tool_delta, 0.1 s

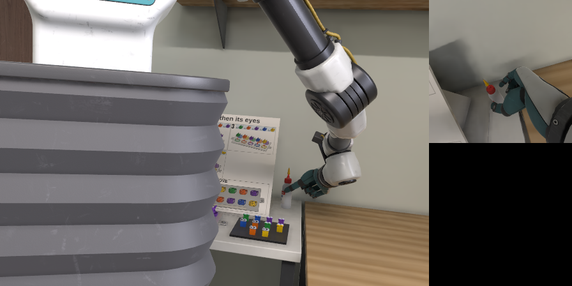R 251 271 1135, -68 57 46, 57 0 82, 28, tips 15 17 125, 15 77 126, 6 44 74, -10 41 66, -21 40 59. Base. Camera 336, 1 13 99, 100 -6 0

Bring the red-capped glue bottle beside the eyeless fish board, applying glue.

R494501517500500500500t500499500m500499499r500500500l500500500 B500500500
